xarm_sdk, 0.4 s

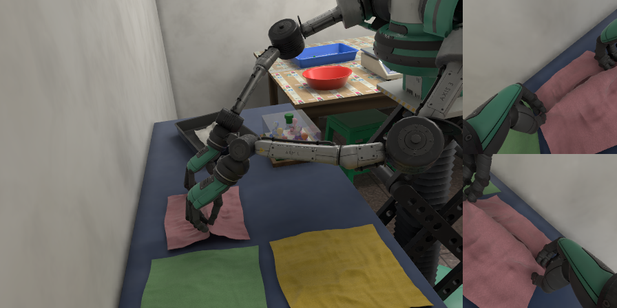R 618 -36 15, 1 6 -100, 99 15 1, 20, tips 15 29 123, 21 62 124, 4 66 124, -12 62 122, -28 64 109. L 615 163 52, 1 -3 -100, -100 5 -1, 1, tips 15 -40 123, 21 -53 125, 4 -59 124, -12 -52 122, -28 -54 109. Base. Camera 581 946 608, -5 -90 -44, -99 11 -11
right.set_servo_cartesian([618.3, -36.1, 14.8, 179.1, -3.3, 98.5])
right.set_gripper_position(180)
right.move_thumb(15.2, 28.6, 123.5)
right.move_index(20.9, 62.2, 124.3)
right.move_middle(4.4, 65.6, 124.3)
right.move_ring(-12.2, 62.2, 121.5)
right.move_little(-27.5, 64.3, 109.4)
left.set_servo_cartesian([614.7, 162.5, 52.5, -179.2, -1.8, -92.9])
left.set_gripper_position(12)
left.move_thumb(14.9, -39.7, 122.8)
left.move_index(20.7, -53.3, 125.1)
left.move_middle(4.4, -58.8, 124.4)
left.move_ring(-12.1, -52.0, 121.6)
left.move_little(-27.9, -54.4, 109.4)
base.move(0.0, 0.0, 0.0)

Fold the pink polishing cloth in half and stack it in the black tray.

right.set_servo_cartesian([619.4, -36.9, 12.6, 179.0, -3.3, 98.4])
right.set_gripper_position(174)
right.move_thumb(15.4, 28.0, 124.1)
right.move_index(20.9, 62.2, 125.2)
right.move_middle(4.4, 63.9, 125.2)
right.move_ring(-12.2, 58.1, 121.6)
right.move_little(-27.4, 60.3, 109.4)
left.set_servo_cartesian([615.3, 162.6, 52.1, -179.2, -1.8, -92.9])
left.set_gripper_position(5)
left.move_thumb(15.6, -45.1, 120.9)
left.move_index(21.0, -48.0, 123.2)
left.move_middle(4.4, -58.7, 124.4)
left.move_ring(-12.1, -51.9, 121.6)
left.move_little(-27.9, -55.0, 109.4)
base.move(0.1, 0.2, 0.0)
